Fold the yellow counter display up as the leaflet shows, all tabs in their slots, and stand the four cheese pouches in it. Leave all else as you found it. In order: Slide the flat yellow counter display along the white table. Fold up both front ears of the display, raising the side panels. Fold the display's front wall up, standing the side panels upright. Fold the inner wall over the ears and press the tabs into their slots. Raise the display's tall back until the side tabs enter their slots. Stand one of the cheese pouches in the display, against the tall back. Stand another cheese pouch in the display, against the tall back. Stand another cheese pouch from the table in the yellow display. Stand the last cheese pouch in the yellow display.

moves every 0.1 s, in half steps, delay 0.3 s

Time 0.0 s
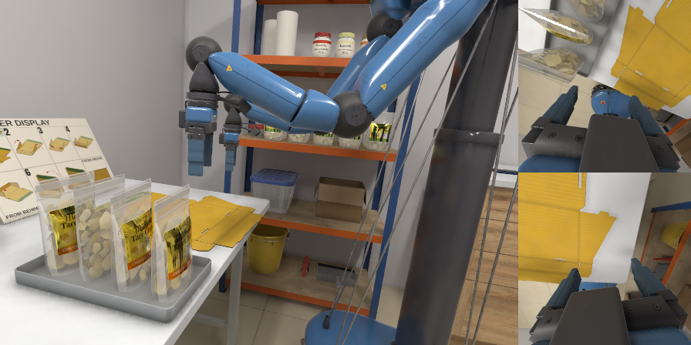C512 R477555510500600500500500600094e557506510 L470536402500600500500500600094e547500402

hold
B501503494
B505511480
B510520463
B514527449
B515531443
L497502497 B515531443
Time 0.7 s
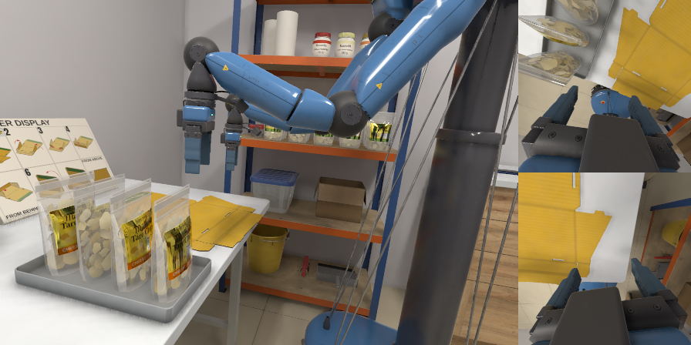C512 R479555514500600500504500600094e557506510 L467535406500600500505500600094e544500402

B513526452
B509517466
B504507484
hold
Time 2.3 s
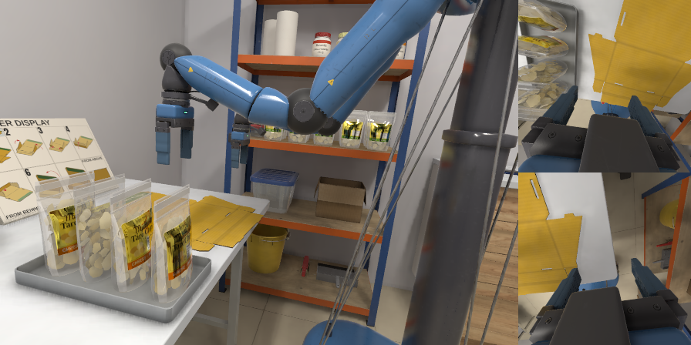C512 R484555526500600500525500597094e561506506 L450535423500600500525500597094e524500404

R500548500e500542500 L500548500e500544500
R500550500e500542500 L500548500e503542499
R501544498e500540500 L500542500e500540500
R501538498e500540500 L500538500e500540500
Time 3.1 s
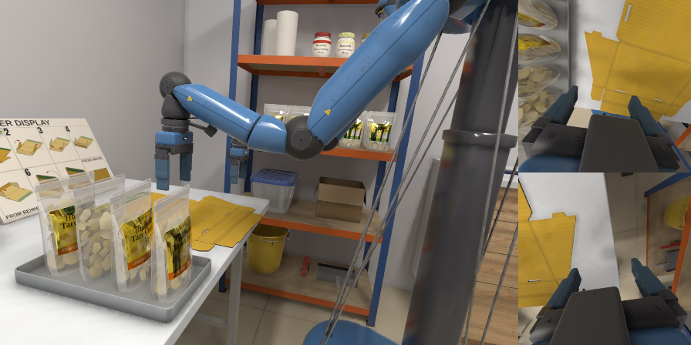C512 R484572526500600500525500597094e561520506 L450552423500600500525500597094e525514404

R502500501
hold
R501502498500500500460 L500502500500500500460
R497502472492502506460 L507518504510500501460
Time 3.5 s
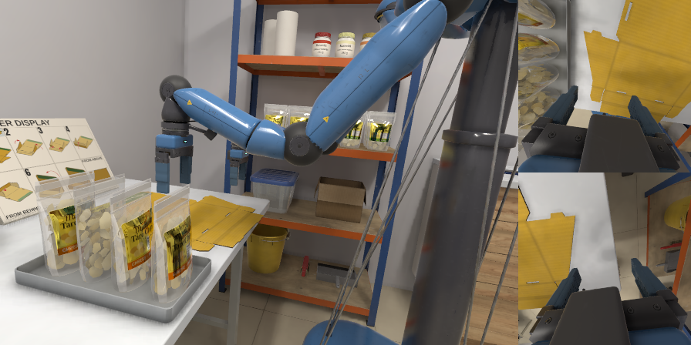C512 R484573526500600500525500597094e561523506 L450553423500600500525500597094e524517404

R491500438482506515460 L518536508522500503460
R490498421477508520500 L524544510528500503500
R492498417474506521460 L524544510530502504460
R489498418474506521460 L522546511530502504463
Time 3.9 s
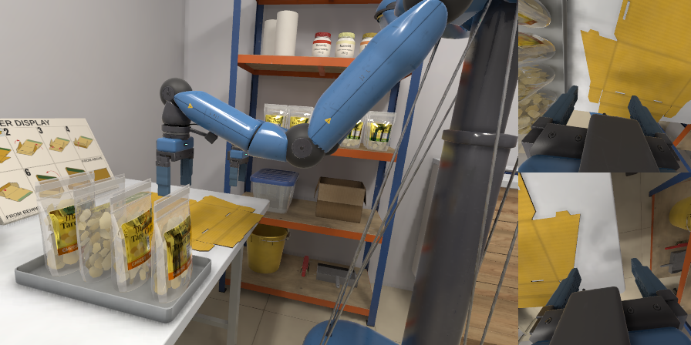C512 R483573522497600496526505596094e562524505 L451556424499600505525495597089e525518403

R488498420475508519467 L520546511530500504500
R488500420475508519500 L517546512530500504500
R488506420477508520500 L514546509530500504500
R491522432479506518500 L510548508527500502500
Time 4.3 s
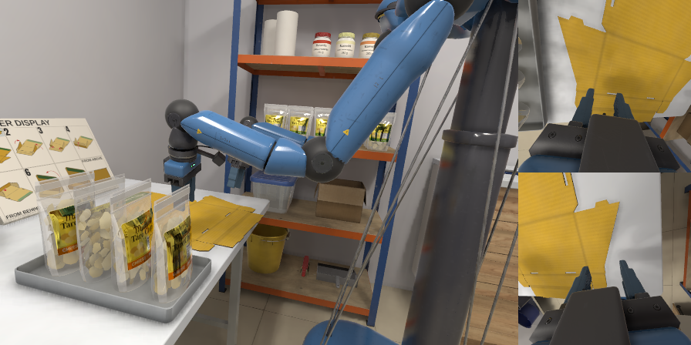C512 R481573504481596478529527592054e569528502 L456566426497596528527474593032e534524398

R493542445485504514500 L508550507522500503500
R496552467491502508500 L505550504514502502500
R499550489 L504546501
R500532500 L500530500
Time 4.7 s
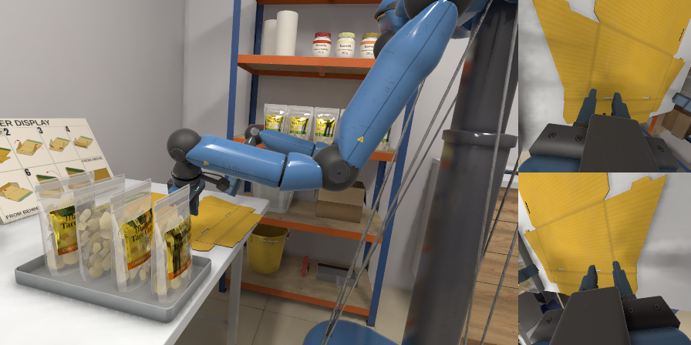C512 R479576488467588465529545584030e576531498 L459576429495588547527455585030e541527394

hold
R500508500
hold
R502508501 L502508501
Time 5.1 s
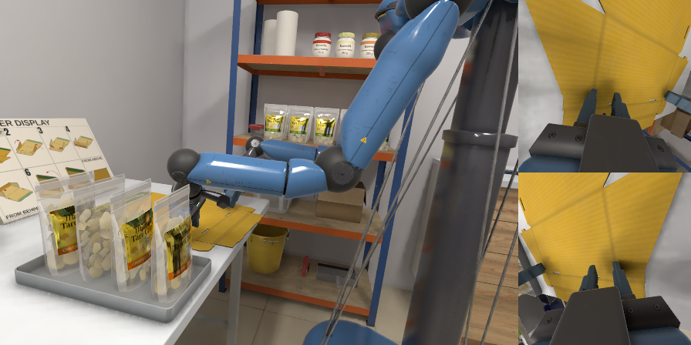C512 R478583485465586463528548583029e578531498 L459583429495586551529452583029e542528393

R518508510500498500500 L522508509501498498500
R539508523498496499500 L547506522501494498500
R553508530499494497500 L568508531501494498500
R558510534501494498500 L573508533501494498500
